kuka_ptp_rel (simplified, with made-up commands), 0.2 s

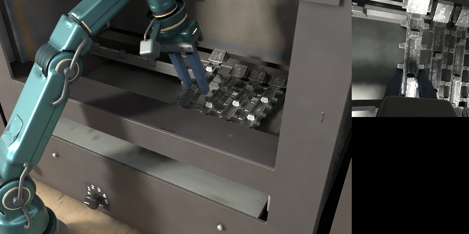R joints -24 29 33 -5 99 -24, 356 90 99, 33 4 -94, 69 -69 21, 22. Camera 173 -541 489, 18 80 -57, 97 -24 -3

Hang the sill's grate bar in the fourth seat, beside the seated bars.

PTP_REL {A1 0.14, A2 1.48, A3 -1.09, A4 -0.18, A5 0.72, A6 -0.21}
GRIP(0.0)
